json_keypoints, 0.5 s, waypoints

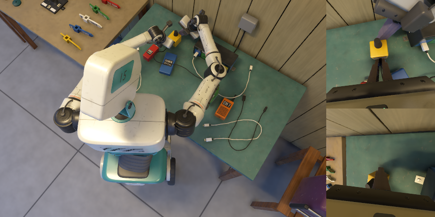R 690 -219 811, 31 40 -86, -50 -70 -51, 0. L 618 -164 815, 37 -27 -89, -58 -81 0, 11. Base. Camera -240 -192 2095, 33 4 -94, 4 -100 -3
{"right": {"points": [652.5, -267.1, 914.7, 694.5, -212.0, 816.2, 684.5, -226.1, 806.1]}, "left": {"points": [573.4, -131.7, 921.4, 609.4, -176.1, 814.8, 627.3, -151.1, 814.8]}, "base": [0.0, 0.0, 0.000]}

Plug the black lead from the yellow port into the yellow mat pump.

{"right": {"points": [648.8, -260.3, 911.2, 688.0, -203.5, 812.5, 678.0, -217.6, 802.4]}, "left": {"points": [563.3, -124.7, 921.4, 604.5, -166.2, 816.2, 616.3, -149.7, 816.2]}}
